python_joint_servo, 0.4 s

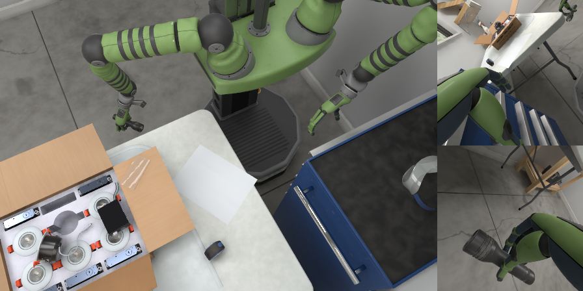R joints 114 75 -6 94 -47 -45 -16, -174 -626 547, -27 1 -96, 58 -79 -17, 28, tips 16 10 147, 23 53 144, 6 54 144. L joints -6 52 -13 143 -54 -44 -44, 386 82 852, 25 -12 -96, -5 99 -13, 118, tips 15 27 141, 23 -110 144, 6 -110 144. Torso joints 577. Camera 769 -586 2061, -37 19 -91, 46 89 0
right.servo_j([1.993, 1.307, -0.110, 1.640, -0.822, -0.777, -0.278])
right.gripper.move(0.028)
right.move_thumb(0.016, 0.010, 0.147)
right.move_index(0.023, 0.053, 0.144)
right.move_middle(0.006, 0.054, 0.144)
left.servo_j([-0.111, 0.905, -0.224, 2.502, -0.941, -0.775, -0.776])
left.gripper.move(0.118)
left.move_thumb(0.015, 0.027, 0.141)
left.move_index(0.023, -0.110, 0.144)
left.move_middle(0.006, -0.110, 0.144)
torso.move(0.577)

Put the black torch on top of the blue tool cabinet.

right.servo_j([1.962, 1.026, -0.178, 1.917, -0.907, -0.812, -0.233])
right.gripper.move(0.013)
right.move_thumb(0.017, 0.033, 0.149)
right.move_index(0.020, 0.036, 0.137)
right.move_middle(0.005, 0.044, 0.140)
left.servo_j([-0.112, 0.903, -0.223, 2.502, -0.942, -0.773, -0.774])
